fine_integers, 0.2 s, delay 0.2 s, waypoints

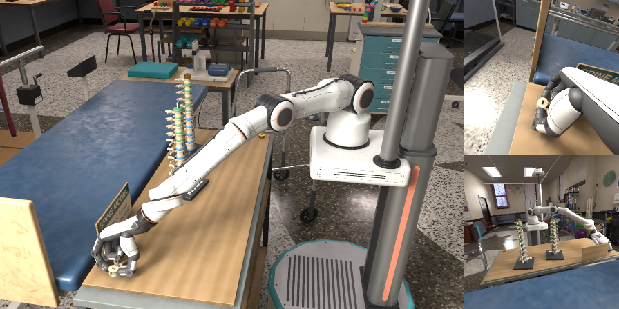R 741 588 13, 7 34 -94, 97 -22 -1, 13, tips 24 41 154, 25 91 156, 9 61 93, -14 58 84, -30 58 75. Base. Camera 254 1429 903, 14 -87 -48, -99 -16 0
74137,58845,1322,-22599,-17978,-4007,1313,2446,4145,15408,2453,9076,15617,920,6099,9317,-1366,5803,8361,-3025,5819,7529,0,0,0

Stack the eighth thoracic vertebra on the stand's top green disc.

74056,58762,2666,-22525,-18060,-3905,0,2451,4731,15208,2507,8506,15414,921,6327,8960,-1475,5967,7998,-3033,5937,7228,6,-73,-1
